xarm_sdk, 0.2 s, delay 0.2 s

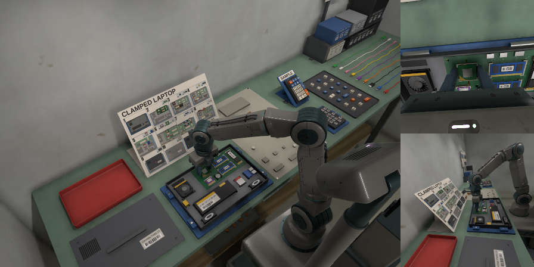R 438 218 39, 0 0 -100, 5 -100 0, 42. Base. Camera -131 597 986, 58 -37 -73, -56 -83 -2
arm.set_servo_cartesian([437.9, 218.3, 38.6, -179.9, 0.1, 3.1])
arm.set_gripper_position(326)
base.move(0.0, 0.0, 0.0)

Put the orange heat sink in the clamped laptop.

arm.set_servo_cartesian([437.9, 217.7, 57.0, -179.9, 0.1, 3.1])
base.move(0.1, 0.0, 0.0)
